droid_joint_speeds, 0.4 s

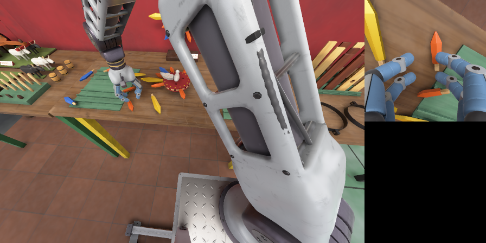R joints -50 38 87 0 54 -69, 710 480 891, 0 1 -100, -49 87 1, 33, tips 18 -25 146, 18 24 146, -18 25 146, -18 -25 146. Torso joints 339. Base. Camera 306 197 1299, 56 6 -83, 10 -100 0

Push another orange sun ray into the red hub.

[-0.08, -0.12, 0.07, 0.00, 0.05, 0.08, 0.71, 0.000, -0.014, 0.006, 0.000, 0.024, 0.006, 0.000, 0.021, 0.008, 0.000, -0.021, 0.007, 0.000, 0.000, 0.000, 0.000]
